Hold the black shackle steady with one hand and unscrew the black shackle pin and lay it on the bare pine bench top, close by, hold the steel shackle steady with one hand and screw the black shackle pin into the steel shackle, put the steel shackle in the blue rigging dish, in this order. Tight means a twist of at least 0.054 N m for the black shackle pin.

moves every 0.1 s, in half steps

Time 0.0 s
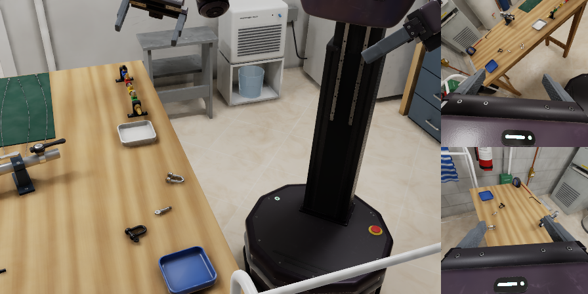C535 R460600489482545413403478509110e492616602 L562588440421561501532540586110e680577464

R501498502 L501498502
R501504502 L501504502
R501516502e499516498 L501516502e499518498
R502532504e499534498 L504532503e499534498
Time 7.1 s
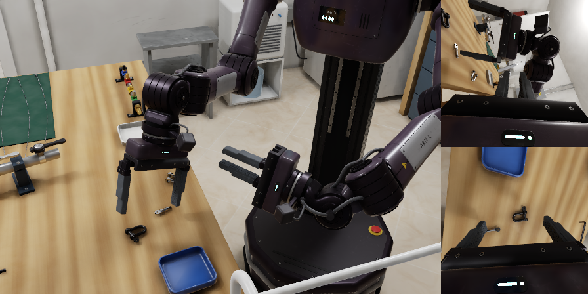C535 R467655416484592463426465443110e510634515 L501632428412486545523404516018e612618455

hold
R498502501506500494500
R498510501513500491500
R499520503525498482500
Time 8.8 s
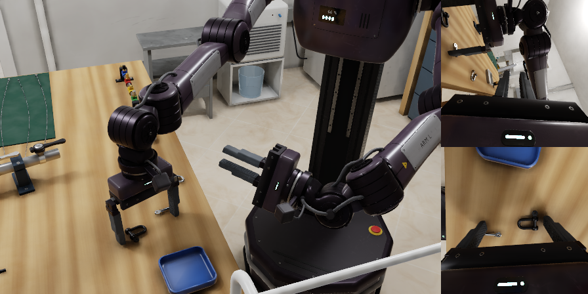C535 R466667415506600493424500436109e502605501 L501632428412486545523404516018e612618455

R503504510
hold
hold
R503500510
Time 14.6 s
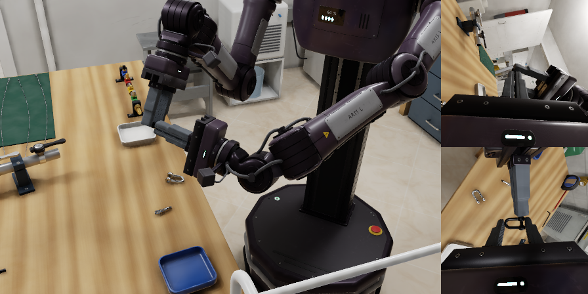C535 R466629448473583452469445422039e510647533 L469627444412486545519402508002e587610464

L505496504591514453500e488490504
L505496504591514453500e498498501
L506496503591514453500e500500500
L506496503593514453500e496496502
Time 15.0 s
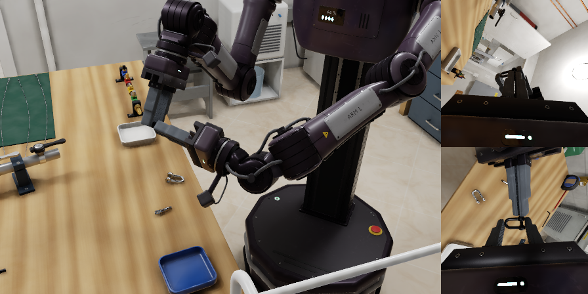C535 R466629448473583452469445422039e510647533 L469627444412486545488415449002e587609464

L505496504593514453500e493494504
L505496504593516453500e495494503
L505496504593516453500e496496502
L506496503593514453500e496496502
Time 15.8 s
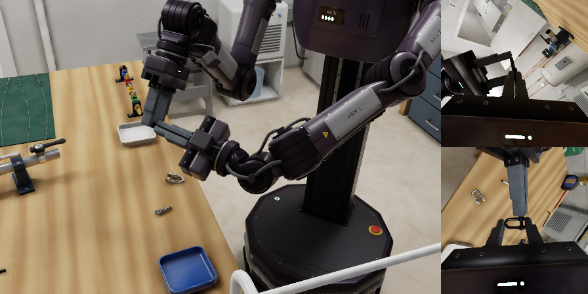C535 R466630448473583452469445422039e510647533 L469627444412486545455554429002e587609464

L505496502593514453500e494494501
L505494502586514456514e496494500
L505494504553508472500
L505496504518502491500
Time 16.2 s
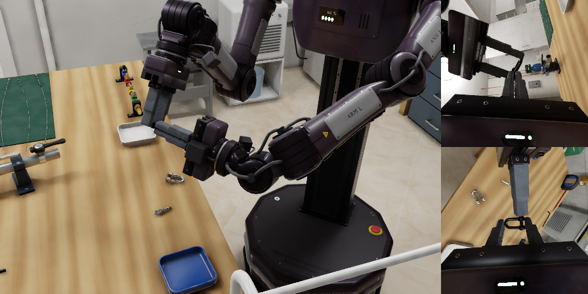C535 R466630448473583452469445422039e510647533 L469627444412487545474594478009e587609464

hold
hold
L506496503
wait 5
L509496504
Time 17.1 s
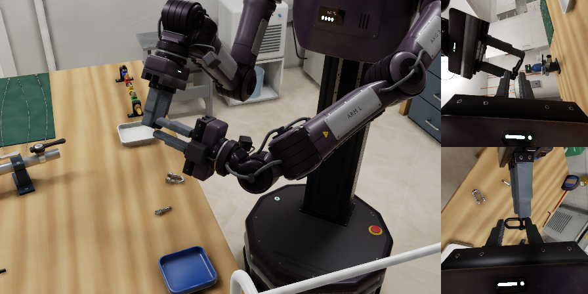C535 R466630448473583452469445422039e510647533 L469627444412486545474594478016e587609464

hold
hold
hold
L505498504458494523500
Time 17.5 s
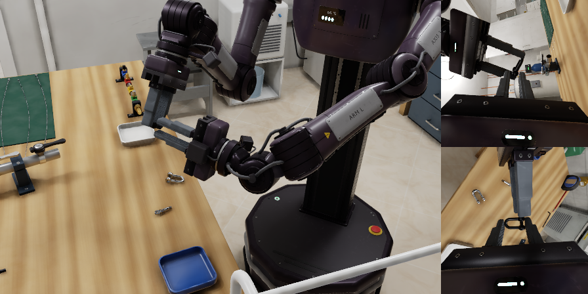C535 R466630448473583452469445422039e510647533 L470627444412486545474594478016e587610464

L505498504414486546500
L506498503399484552500
L505496502397484553500
L505496504397484553500
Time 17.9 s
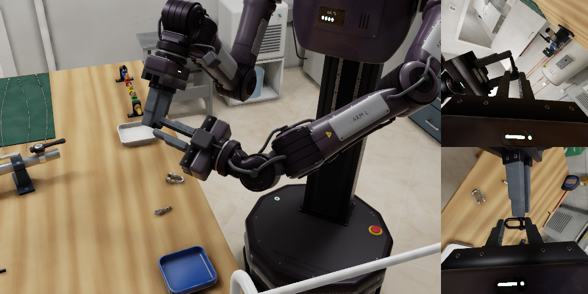C535 R466630448473583452469445422039e510647533 L470627444412486545453541422016e593613461

L505498504398482555500
L504498503398484555500
L503496501399484552500
L503496501399482552500
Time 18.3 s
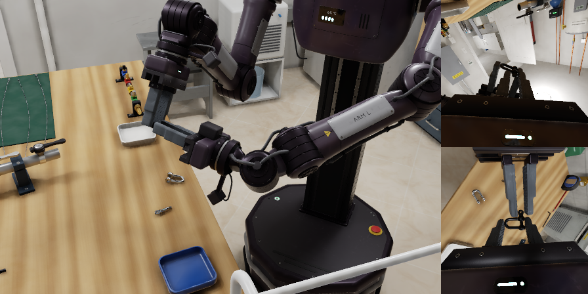C535 R466630448473583452469445422039e510647533 L470627445412486545465455418016e597613459

L505498502398482555500
L504496503398484555500
L503498501399484552500
L503498501399484552500
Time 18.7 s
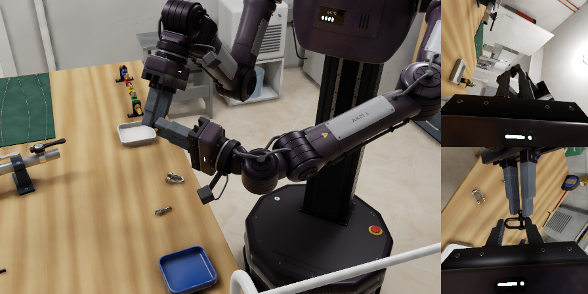C535 R466630448473583452469445422039e510647533 L470627445412486545498406467016e598612458

L504496503398484555500
L504496503398484555500
L504498503400482554500e472496515
L502496504400484554500
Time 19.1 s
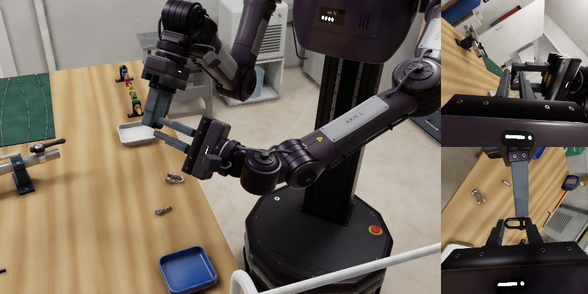C535 R466630448473583452469445422039e510647533 L470627444412486545538424552016e595610459

L502496504397484553500
L504496503397484553500
L506496503400484554500
L505496504400484554500e471516531
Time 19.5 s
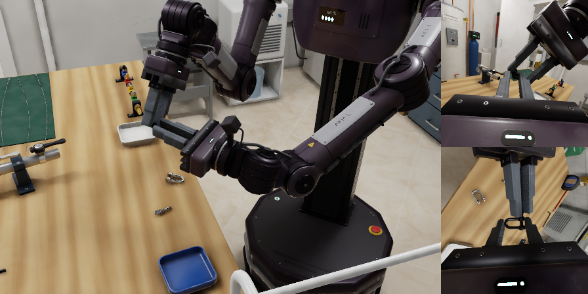C535 R466630448473583452469445422039e510647533 L470627444412486545545502589016e589610463

L505496504398484555500e484510517
L505496504397484553500e497504506
L506498503397484553500e496504505
L506496503397484553500e491506509
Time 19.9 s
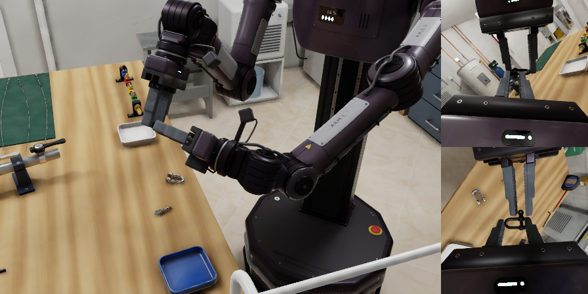C535 R466630449473583452469445422039e510647533 L469627444412486545523571566016e587611465

L505496504397484553500e491506512
L505496504397484553500e486508517
L507496505405486551484e485510519
L506496506442490531500
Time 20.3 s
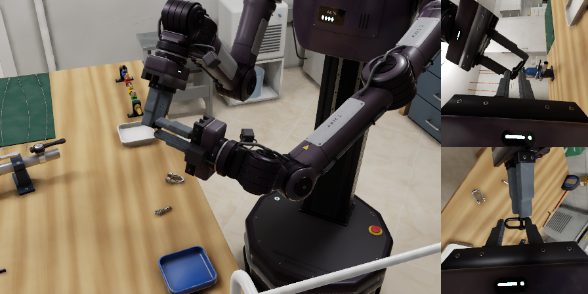C535 R466630448473583452469445422039e510647533 L469627444412486545478597487016e585613468

L506496503481496510500
hold
hold
hold
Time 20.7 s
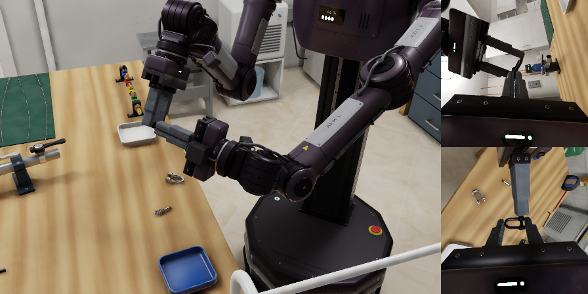C535 R466630448473583452469445422039e510647533 L470627444412486545474594478002e584613468

L505494504507502496500
L505494504542506477500
L505496504582512458500
L506496503600516449500
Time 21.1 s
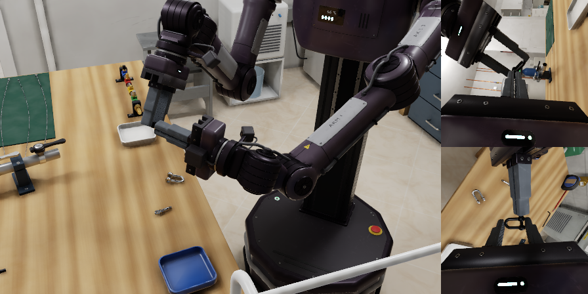C535 R466630449473583452469445422038e510647533 L469627444412486545490599511002e587611465

L506496503603516447500
L506494503603516447500
L505494504603516447500
L505494504601516448500
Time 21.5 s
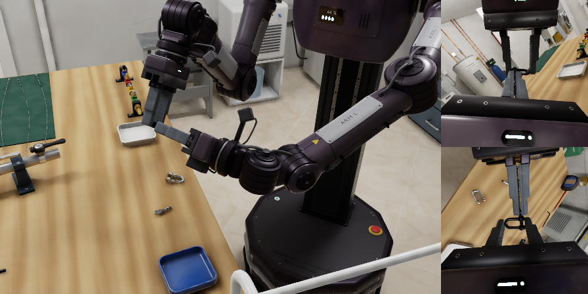C535 R466629448473583452469445422038e510647533 L470627444412487545526566571002e594609459

L505496504602516450500
L504496503602516450500
L504496503601516448500
L504496503601516448500
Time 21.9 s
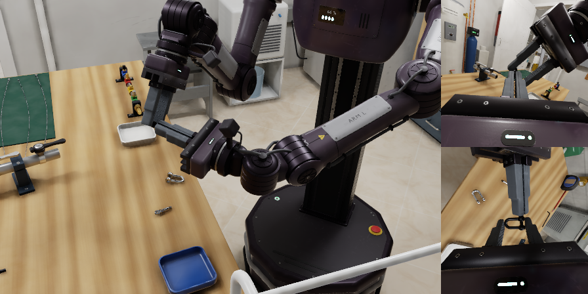C535 R466629448473583452469445422038e510647533 L470627444412487545547472584002e597611458

L504496503601516448500
L504496503603516447500
L504496503603516447500
L504496503601516448500
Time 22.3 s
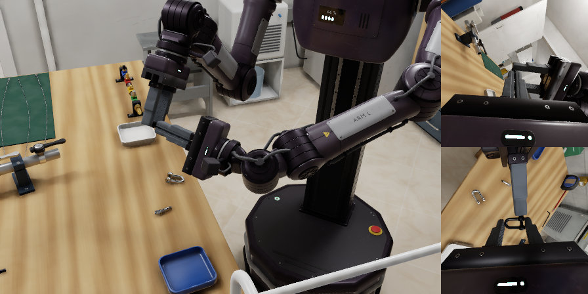C535 R466629448473583452469445423038e510647533 L470627445412486545532413537002e598613459

L504496503601516448500
L504496503601516448500
L504496503601516448500
L504496503603516447500
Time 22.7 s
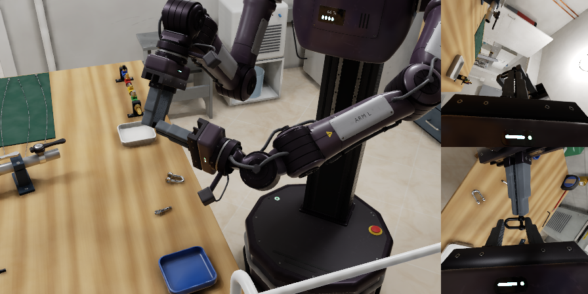C535 R466629448473583452469445422038e510647533 L470627444412487545489413451002e595614461

L504496503601516448500
L504496503602516450500
L504496503604516449500
L504496503603516447500e465470512
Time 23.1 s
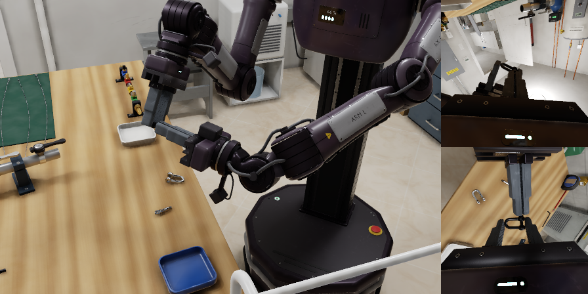C535 R466630448472583452469445422038e510647533 L470627444412486545458484411002e589611463

L505496504601516448500e479482507
L505496504601516448500e492492502
L506496503603516447500e498496501
L506496503601516448500e496494502
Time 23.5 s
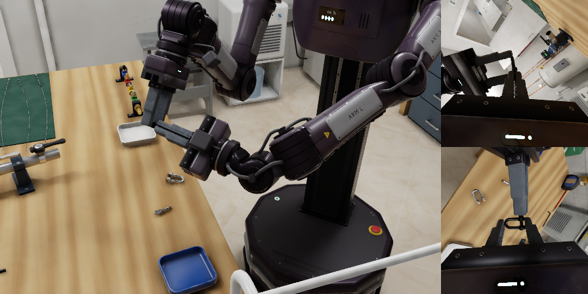C535 R466630448473583452469445422038e510647533 L470627444412487545458566438002e587609464

L505496504594516452515e499498503
L505496504559510471514
L507496505522502490500
hold
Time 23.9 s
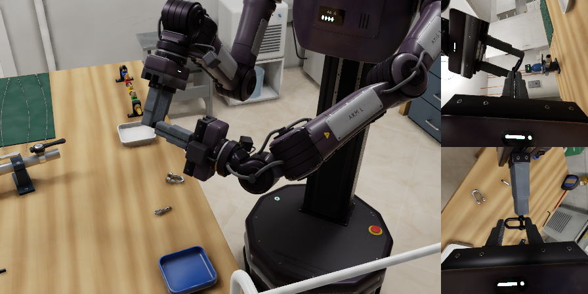C535 R466630448473583452469445422038e510647533 L470627444412486545474594478002e588610464

hold
L505496504
hold
hold
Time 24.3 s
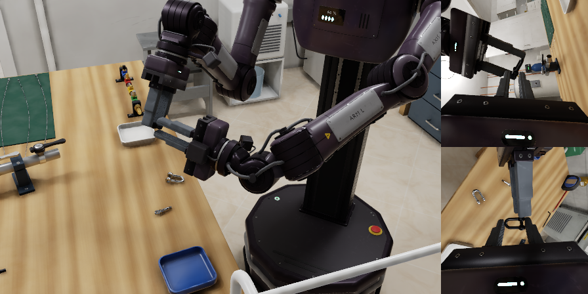C535 R466630448473583452469445422038e510647533 L470627444412486545474594478016e588610464

hold
L506498503455494522500
L506498503411486546500
L506498503399484552500
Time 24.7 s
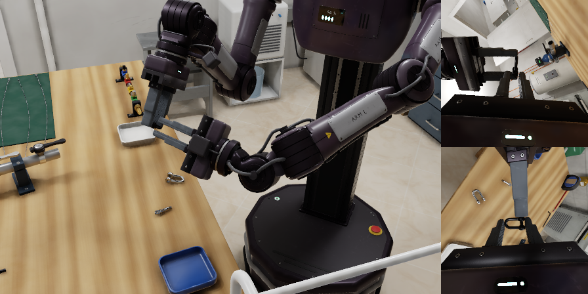C535 R466630448473583452469445422038e510647533 L470627444412486545459569440016e591612463

L505498504399484552500
L504496503398484555500
L504498503398484555500
L504498503397484553500
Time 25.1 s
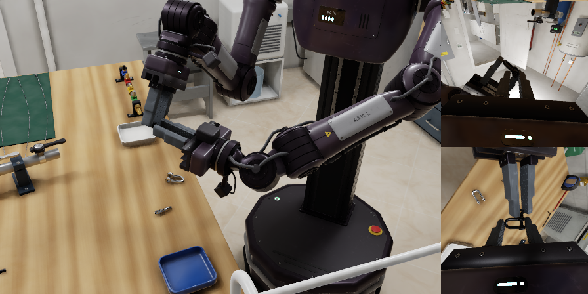C535 R466630448473583452469445422038e510647533 L470627445412486545455498411016e596614460

L505496502397482553500
L505496502399482552500
L503498501399484552500
L503498501398484555500
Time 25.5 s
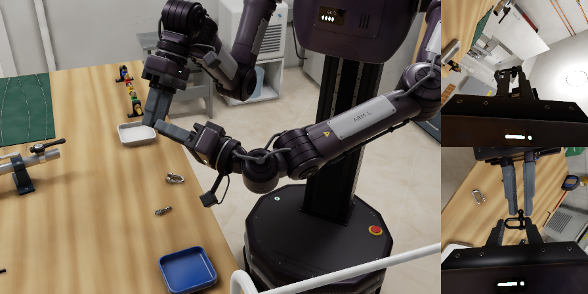C535 R466630448473583452469445422038e510647533 L470627444412487545487415449016e598613458

L503498501398484555500
L504498503399484552500
L504496503399484552500
L504496503398484555500
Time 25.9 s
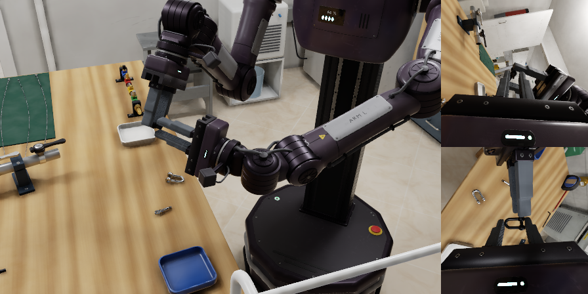C535 R466630448473583452469445422038e510647533 L470627444412487545522404515016e597611458

L504498503398484555500
L504496503400484554500
L504496503400484554500e465502523
L504496503398484555500
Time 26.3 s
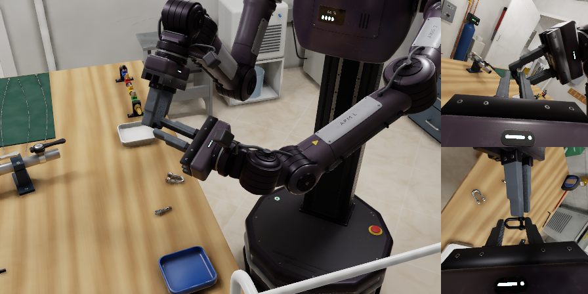C535 R466630448473583452469445422038e510647533 L470627444412486545547469583016e593610460

L504496503398484555500
L505498504399484552500
L505496504397484553500e481510519
L505494504398484555500e493506508
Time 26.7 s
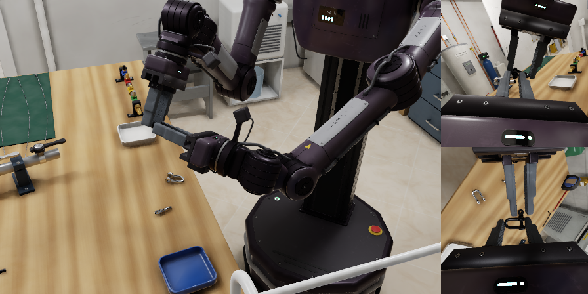C535 R466630449473583452469445422038e510647533 L469627444412487545532555578016e587611465

L506496503400484554500e497504504
L506496503397484553500e497504506
L506498503397484553500e493506508
L505496504398484555500
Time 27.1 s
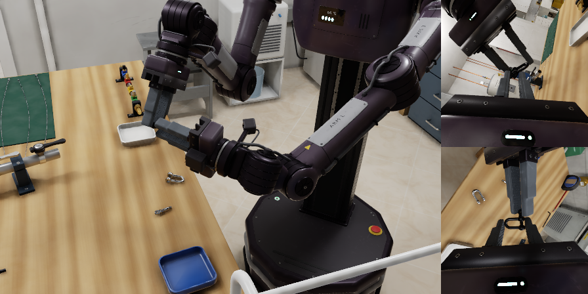C535 R466630448473583452469445422038e510647533 L470627444412486545492599515016e586612466

L505496504405484551484e488508516
L506496506441490529500
L508494502480496509500
L506496503496500502500
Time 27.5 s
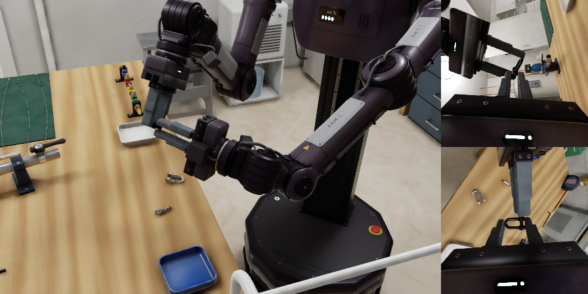C535 R466630448473583452469445422038e510647533 L470627444412487545475594478012e585612467

hold
hold
L506496506507500496500
L506496503545506478500
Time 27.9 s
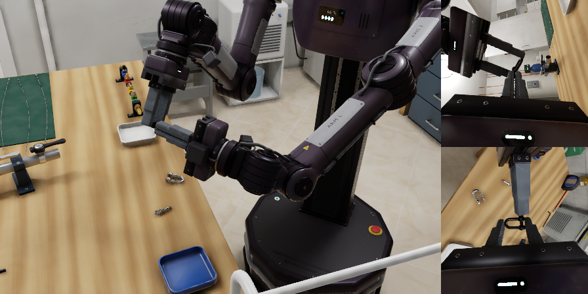C535 R466630449473583452469445422038e510647533 L469627444412486545477596484002e585612467

L506496503584514457500
L506496503600516449500
L507494505601516448500
L507494505601516448500
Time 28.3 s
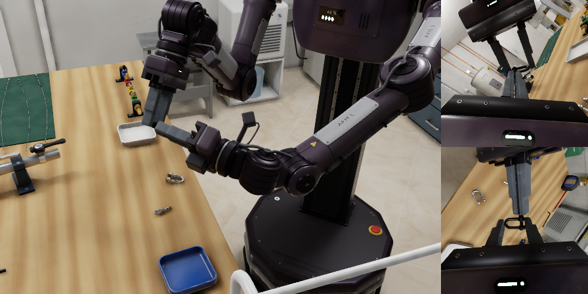C535 R466629448473583452469445422038e510647533 L470627444411487544516581557002e592610461

L505494504601516448500
L505496504604518449500
L504496503604516449500
L504496503601516448500
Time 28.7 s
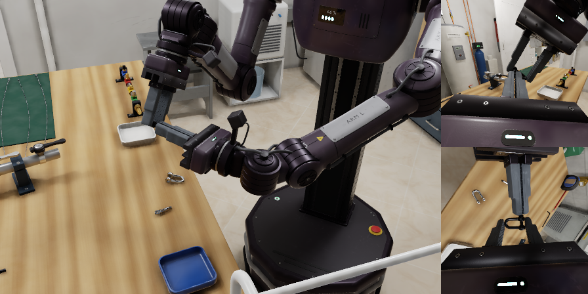C535 R466629448473583452469445422039e510647533 L470627444412487545545505589002e596610458

L505494502601516448500
L505496502601516448500
L504496503603516447500
L504496503603516447500
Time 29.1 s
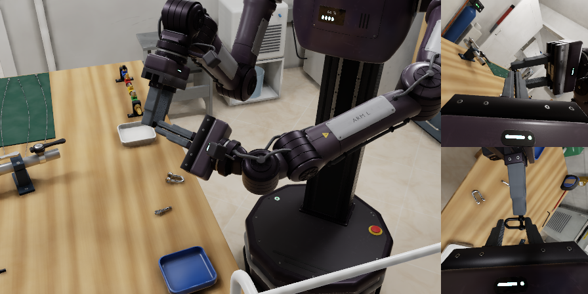C535 R466629448473583452469445423039e510647533 L470627444412487545539426554002e598612458

L503496501601516448500
L503496501601516448500
L503496501601516448500
L504496503603516447500
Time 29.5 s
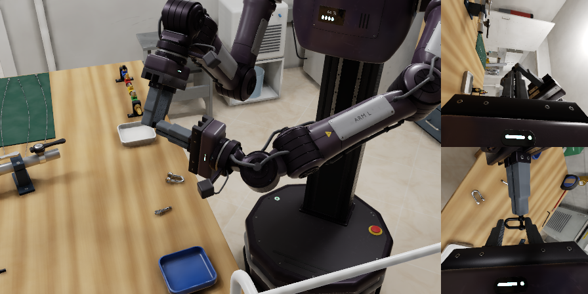C535 R466629448472583452469445423039e510647533 L470627444412486545504402479002e597614460

L504498503601516448500
L504498503601516448500
L503498501603516447500
L503496501603516447500
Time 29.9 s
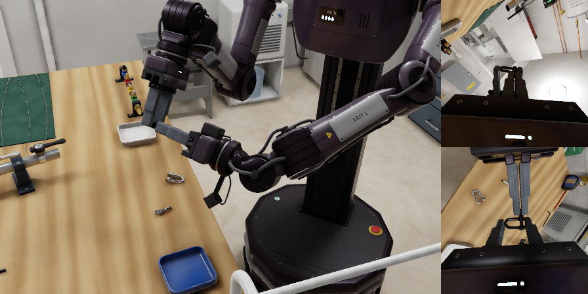C535 R466630448472583452469445422039e510647533 L470627444412486545470443423002e592613462

L504496503601516448500
L505496504601516448500e470476512
L505496504601516448500e485486506
L506496503601516448500e494492501
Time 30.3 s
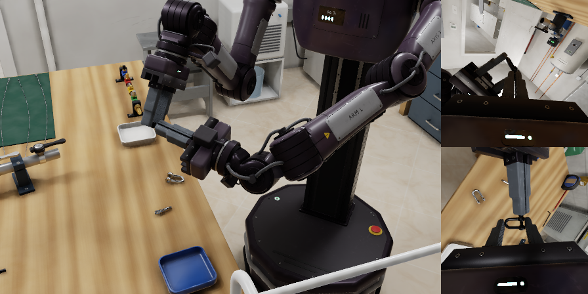C535 R466630449473583452469445422038e510647533 L470627444412486545453538420002e587609464

L506498503603516447500e496496500
L506498503603516447500e496496500
L505496504596516451514e497496499
L506496506558510469500
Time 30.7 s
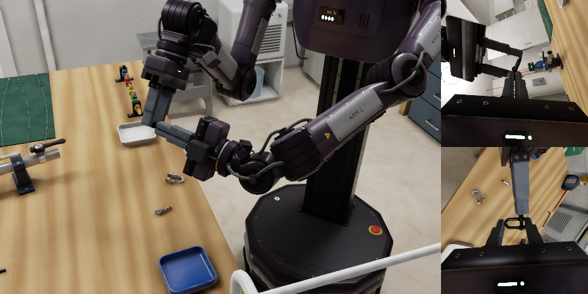C535 R466630449473583452469445422038e510647533 L470627444412486544473593475002e587609464

L507496505519504490500
hold
hold
hold
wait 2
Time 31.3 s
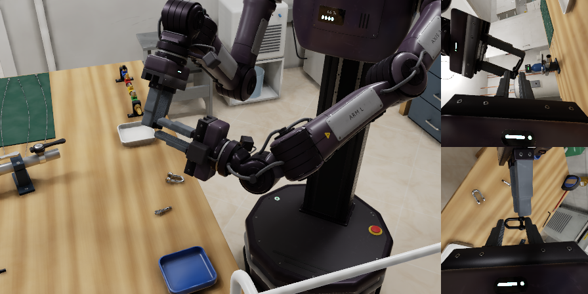C535 R466630448473583452469445422038e510647533 L470627444412486545474594478016e587609464

L505498504456494524500
L505498504413486545500
L506498503399484552500
L506496503398484555500
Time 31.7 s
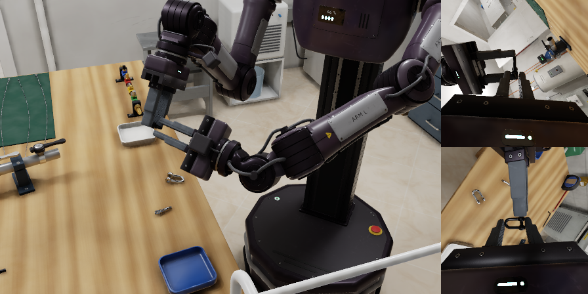C535 R466630448473583452469445422038e510647533 L470627444412486545457560433016e592613462

L505496504398484555500
L504498503397482553500
L504496503397482553500
L505498502399484552500
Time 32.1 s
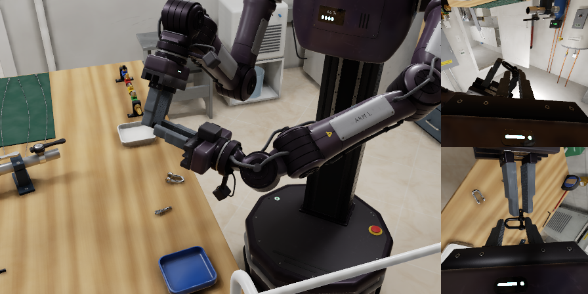C535 R466630448473583452469445422038e510647533 L470627444412486545459476412016e597614460

L504496500399484552500
L503498501400484554500
L502498504398484555500
L504496503397482553500
